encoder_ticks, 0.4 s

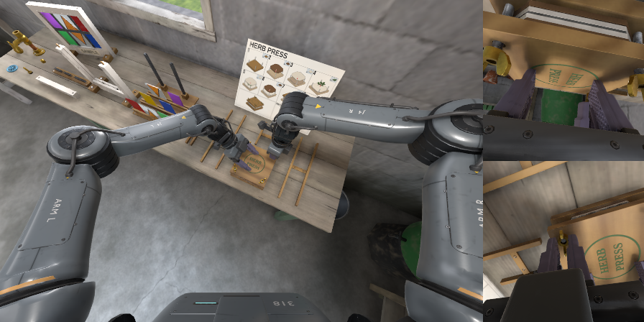R joints 96 25 -115 94 -68 4 -79, 495 -138 93, 0 0 -100, -84 54 0, 14. L joints 81 20 -107 78 -41 33 40, 474 -41 79, -30 -64 -70, 90 -43 0, 70. Torso joints 481. Base. Head 0 69. Camera 216 0 728, 37 0 -93, 0 -100 0
3141,2336,745,3119,1276,2094,1148,14,2965,2280,832,2931,1578,2425,2499,70,481,0,0,2048,2048,2828

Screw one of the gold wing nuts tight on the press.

3106,2342,777,3107,1257,2068,1415,14,2959,2279,834,2929,1574,2417,2494,70,483,0,0,2048,2046,2828
